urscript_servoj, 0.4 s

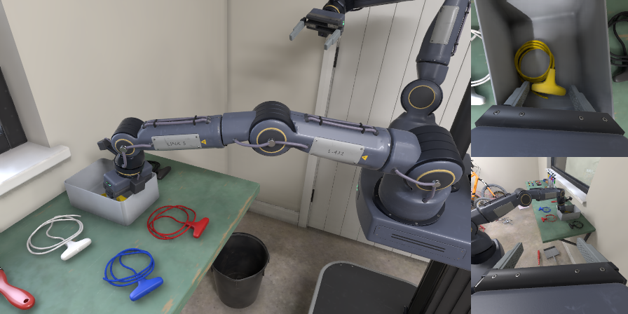R joints 4 -2 0 102 43 70 81, 414 -132 1210, 26 84 -47, 97 -24 10, 110. L joints 16 74 -14 16 3 68 146, 730 409 861, 29 -5 -96, -22 -98 -2, 81. Torso joints 507. Camera 194 896 1402, 35 -78 -51, -91 -42 1
servoj([0.0756, -0.0374, -0.0012, 1.7848, 0.7572, 1.2290, 1.4200]) # right
rq_move(0) # right
servoj([0.2859, 1.2940, -0.2410, 0.2878, 0.0540, 1.1916, 2.5458]) # left
rq_move(67) # left
set_torso([0.507])

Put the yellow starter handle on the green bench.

servoj([0.0755, -0.0361, -0.0010, 1.7836, 0.7572, 1.2290, 1.4205]) # right
servoj([0.2934, 1.3169, -0.2389, 0.2401, 0.0563, 1.2233, 2.5468]) # left
rq_move(160) # left
